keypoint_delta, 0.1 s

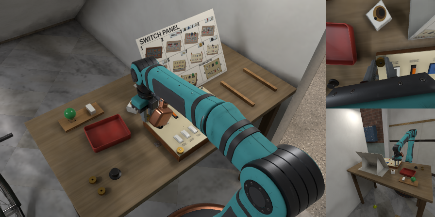R -47 813 732, 0 100 0, 70 0 71, 24. Base. Camera 1710, 1 72 69, 100 -2 0

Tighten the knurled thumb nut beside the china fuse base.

R500501500514500475486500525 B500500500
